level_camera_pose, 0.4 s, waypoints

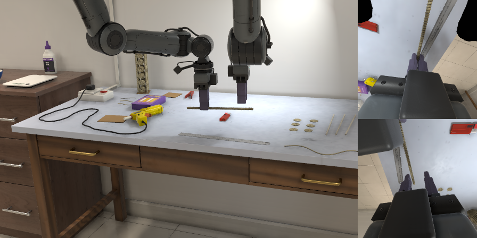R 197 409 1519, 1 100 0, 22 0 98, 36. L 69 435 1535, 1 100 0, -25 0 -97, 7. Base. Camera 534, -1 30 95, 100 5 0
R549602630501600500522500598036 L517609634501600500475500403007 B500500500

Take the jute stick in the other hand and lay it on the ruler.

R559595626501600500522500598036 L518620624500600500461500408006
